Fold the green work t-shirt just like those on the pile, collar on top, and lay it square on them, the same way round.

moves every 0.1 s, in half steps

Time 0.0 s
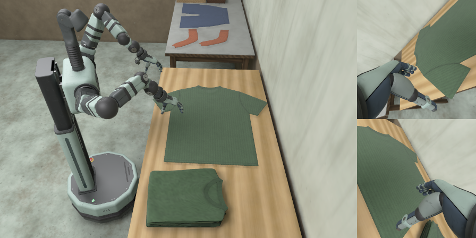C542 R488741529499600500597501526081t513490603i518589604m503590605r489590602e424684470 L459739619499600500403499474081t513510603i518411604m503411605r489410602e389658652

R497498501 L497498501
B498500495
B494500482
B488501464
B483502448
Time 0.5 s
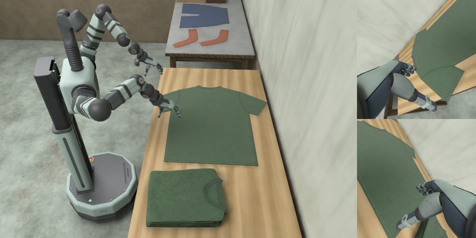C542 R482741519499600500598501519081t513490603i518589604m503590605r489590602e416684466 L459739611499600500402499481081t513510603i518411604m503411605r489410602e390658649

B480503437
B479503433
B479502435
B481502442
B486502455
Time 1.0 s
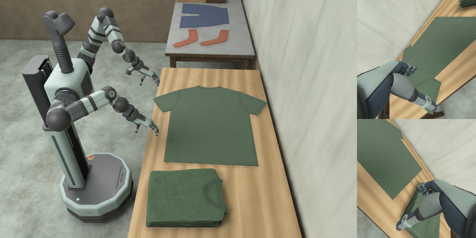C542 R456741490499600500600501496081t513490603i518589604m503590605r489590602e380684453 L455739585499600501400499504081t513510603i518411604m503411605r489410602e397658637

B491501472
hold
hold
hold
hold
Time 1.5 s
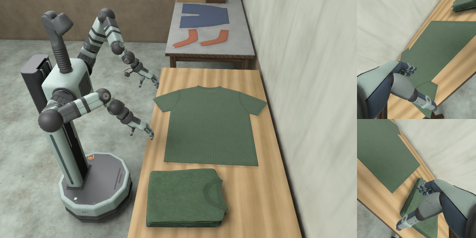C542 R453741487499600500600501493081t513490603i518589604m503590605r489590602e373684452 L454739581499600501400499507081t513510603i518411604m503411605r489410602e399658635

hold
R503508503t500501500i500499500m500499500r500499500 L498510510t500499500i500501500m500501500r500501500
R514522508t500504501i500496501m500496500r500496500 L505524521t500496501i500504501m500504500r500504500
R524532509t500507501i500493501m500492500r500493500 L511534528t500493501i500507501m500508500r500508500
R528536511t500509501i500491501m500490500r500490500 L513540533t500491501i500509501m500510500r500510500
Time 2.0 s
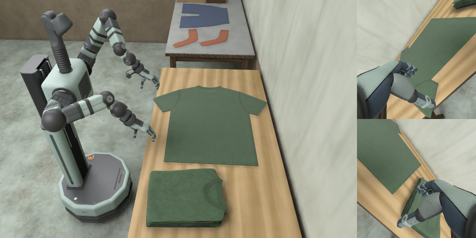C542 R456746488499600500600501493076t513495604i518583605m503584605r490585602e376685453 L456744585499600501400499507077t513505604i518417605m503416605r490416602e401660637

R528540511t500511500i500490500m500489500r500489500 L512544535t500489500i500510500m500511500r500511500
R530546511t500508500i500493500m500494500r500494500 L511546538t500492500i500507500m500506500r500506500
R532548512t500509500m500498500r500495500 L512552541t500491500m500502500r500505500
R536550512t500501500i500499500m500499500r500499500 L514554542t500499500i500501500m500501500r500501500
R538554512t500502500i500497500m500496500r500496500 L517558545t500498500i500503500m500504500r500504500
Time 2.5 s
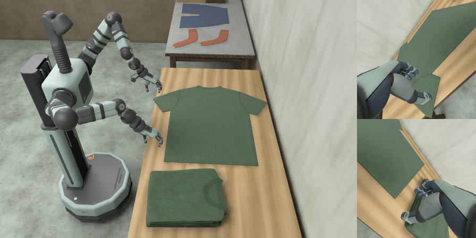C542 R465759490499600500600501493057t513506605i518575605m503576605r490575602e385687456 L459758595499600500400499507058t513494605i518425605m503424605r490425602e406667643

R540556513t500511500i500494500 L517558545t500489500i500506500
R538556512t500501500i500499500m500499500r500499500 L517558545t500499500i500501500m500501500r500501500
R538554512t500501500i500499500m500499500r500499500 L515558544t500499500i500501500m500501500r500501500
R536552512499500497500t500495500i500501500m500499500 L513556544t500505500i500499500m500501500e520550538
R536552512 L513556544499500497500e516550536
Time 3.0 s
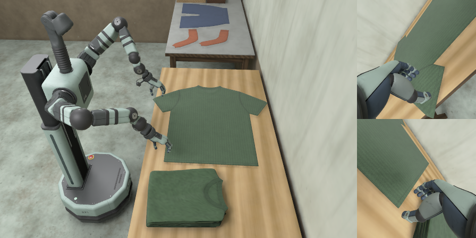C542 R476774494499600500600500493052t513508605i518572605m503573605r490573602e398692462 L464774607499600500400499507052t513492605i518428605m504427605r490427602e412678652

R534550513t500498500 L514554542t500502500e512542530
R532546512 L513550539e510538525
R531542510 L512544535e508536523
R527538508 L511540532e507536520
R523532507 L509534527e507532516
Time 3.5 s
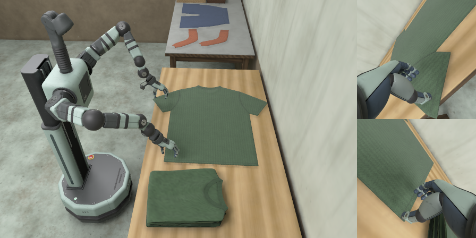C542 R484786496500600500600500493053t513507605i518572605m503572605r490573602e407699469 L468786616500600500400500507053t513493605i518428605m504428605r490428602e413688659

R517526506 L505528521e506526511
R509514504 L502514511e505514504
Le503506499
L498498499
hold
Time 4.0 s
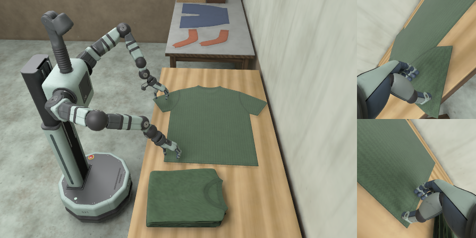C542 R486789497500600500600500493053t513507605i518572605m503572605r490573602e409702471 L468789618500600500400500507053t513493605i518428605m504428605r490428602e414691661

hold
R498498499
hold
R496496499 L496498500
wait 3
R500502500 L500502500
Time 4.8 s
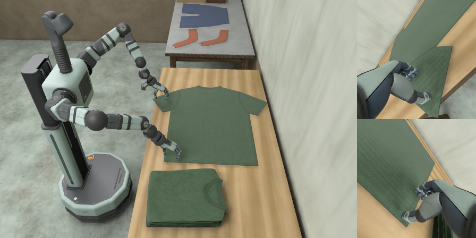C542 R486789497500600500600500493053t513507605i518572605m503572605r490573602e409702471 L468789618500600500400500507053t513493605i518428605m504428605r490428602e414691661

R502506501 L500504500
R502510501 L502508501
R503512499 L503510499
R503512499 L503512499
R503512499 L503510499
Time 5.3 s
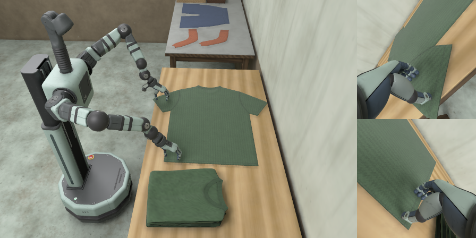C542 R487792497500600500600500493053t513507605i518572605m503572605r490573602e410704471 L469792618500600500400500507053t513493605i518428605m504428605r490428602e415692660

R503510499 L500508500
R501508498 L500506500
L499504502
hold
hold
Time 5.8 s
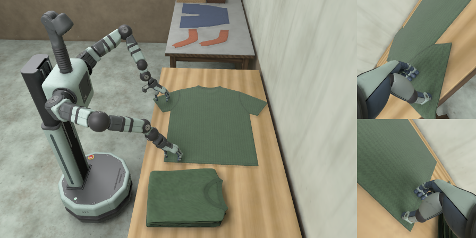C542 R488793496500600500600500493053t513507605i518572605m503572605r490573602e411705472 L469793618500600500400500507053t513493605i518428605m504428605r490428602e416694660

L498498499
hold
hold
R497502501 L498502499
R497504501 L498504499
R498504499
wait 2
Rt500503500i500497500m500497500r500497500 Lt500497500i500503500m500503500r500503500
